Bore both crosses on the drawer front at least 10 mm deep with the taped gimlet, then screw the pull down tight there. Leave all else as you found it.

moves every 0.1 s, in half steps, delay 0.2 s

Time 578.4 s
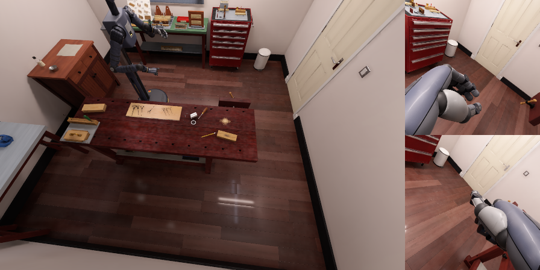C564 R363796601524597510590474536000t554600578i523547556m505545553r488542547l471544550e253765592 L390735689565550443435500424010t514465625i521441625m504440625r488440622l472437610e327762757

R498500499 B500500540
B500500535
B500500531
B500500527
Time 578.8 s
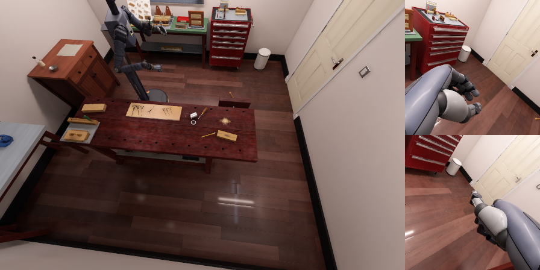C564 R372796614522597513584474548000t554600578i523547556m505545553r488542547l471544550e264765590 L386735704572550453445500416010t514465625i521441625m504440625r488440622l472437610e315762764

L500500500500502500500 B500499523
B500499518
R499500497 L501498498 B500499513
B500499508
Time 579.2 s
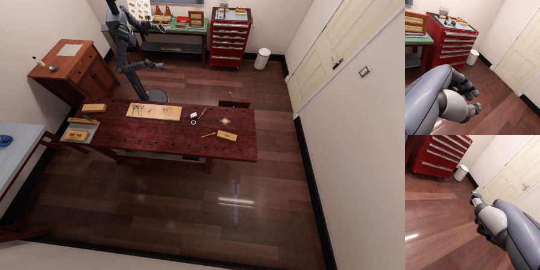C564 R376796622521597515580474555000t554600578i523547556m505545553r488542547l471544550e270765589 L383735714576550458452500412010t514465625i521441625m504440625r488440622l472437610e307762767

hold
B503499501
B510499500
R502500501 L502502501 B518499500
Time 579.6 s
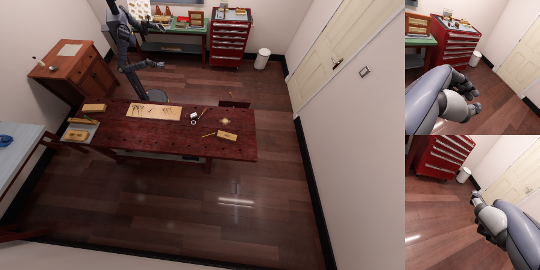C564 R377796625521597515578474557000t554600578i523547556m505545553r488542547l471544550e272765589 L382735716577550460454500411010t514465625i521441625m504440625r488440622l472437610e304762768

B525500502
B533500504
B540500504
B547500502
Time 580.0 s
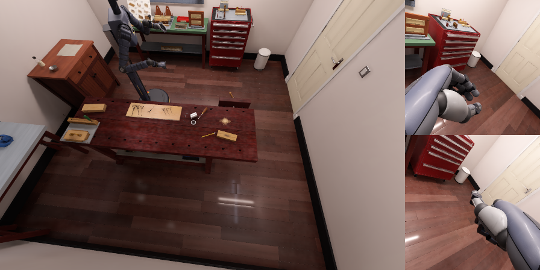C564 R383796626521597515578474556000t554600578i523547556m505545553r488542547l471544550e279765591 L388735717577550460454500411010t514465625i521441625m504440625r488440622l472437610e311762770

B552500502
B558500502
B562500502
B566500502
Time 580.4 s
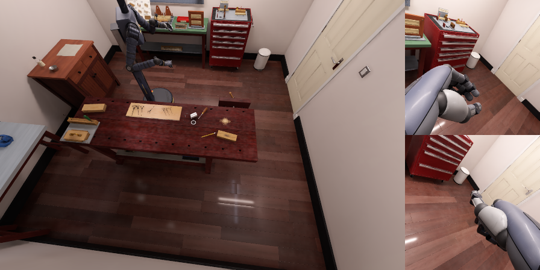C564 R402796632521597515578474557000t554600578i523547556m505545553r488542547l471544550e298765596 L407735723577550460454500411010t514465625i521441625m504440625r488440622l472437610e330762775

B568500502
B570500502
B571500502
B572501502
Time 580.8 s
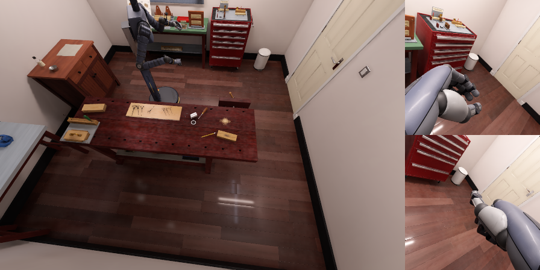C564 R430796640521597515578474557000t554600578i523547556m505545553r488542547l471544550e325765604 L435735731577550460454500411010t514465625i521441625m504440625r488440622l472437610e357762783

B571501502
B569500500
B566500499
B563500500
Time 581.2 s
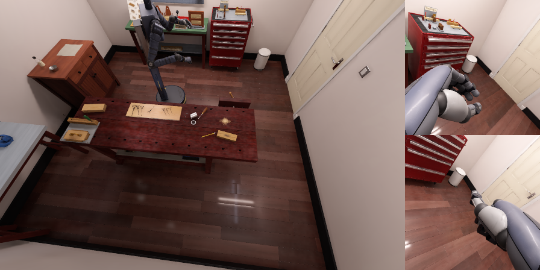C564 R460796649521597516578474557000t554600578i523547556m505545553r488542547l471544550e355765613 L464735741577550461455500411010t514465625i521441625m504440625r488440622l472437610e386762792

B559500501
B553500500
B547500500
B541500500
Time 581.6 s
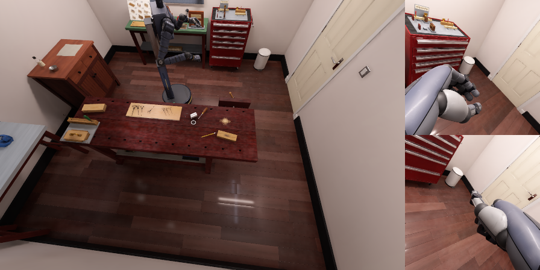C564 R486796657521597515578474557000t554600578i523547556m505545553r488542547l471544550e381765621 L491735748577550461455500411010t514465625i521441625m504440625r488440622l472437610e413762800

B535500500
B527500500
B519500500
B511500500
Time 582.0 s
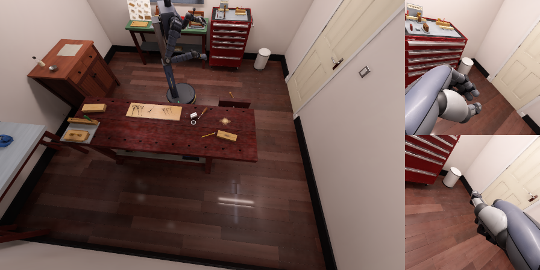C564 R504796662520597515578474557000t554600578i523547556m505545553r488542547l471544550e399765626 L509736754577550461455500411010t514465625i521441625m504440625r488440622l472437610e430762805

B506500499
B508500493
B518500484
B531500475
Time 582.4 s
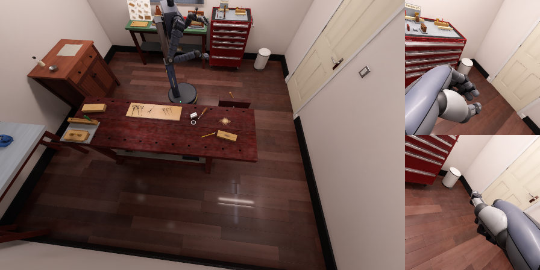C564 R510796664520597516578474557000t554600578i523547556m505545553r488542547l471544550e405765627 L514736756577550461455500411010t514465625i521441625m504440625r488440622l472437610e436762807

B542499469
B551499462
R507502500 L510502500 B558498457
R499500497 B563498453
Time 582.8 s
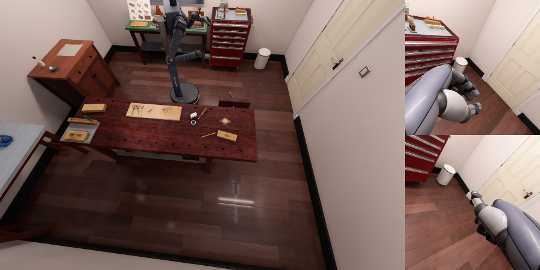C564 R517796660522596514581474552000t554600578i523547556m505545553r488542547l471544550e411765631 L527735751575550456449500414010t514465625i521441625m504440625r488440622l472437610e453762807

B565497451
B565497452
B563498454
B559498458
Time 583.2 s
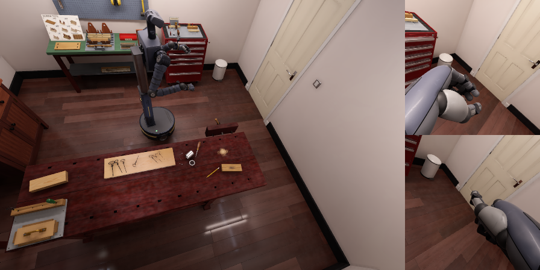C558 R518854612518597519567474569000t554600578i523547556m505545553r488542547l471544550e421823559 L508793703583550474470500405010t514465625i521441625m504440625r488440622l472437610e423820741

B552498460
B544498466
B534499476
R494498499 B522500485
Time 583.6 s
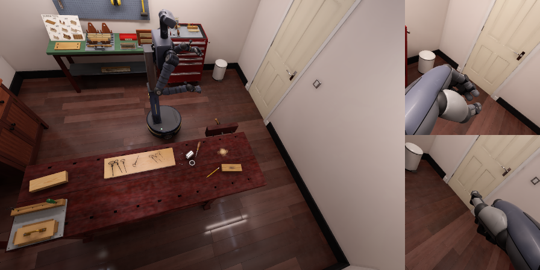C558 R538854607520597516576475560000t554600578i523547556m505545553r488542547l471544550e434823567 L540794699578550463458499409010t514465625i521441625m504440625r488440622l472437610e460820747

L491498501 B510500493
B505500497
R493496500 B507500500
B514500500
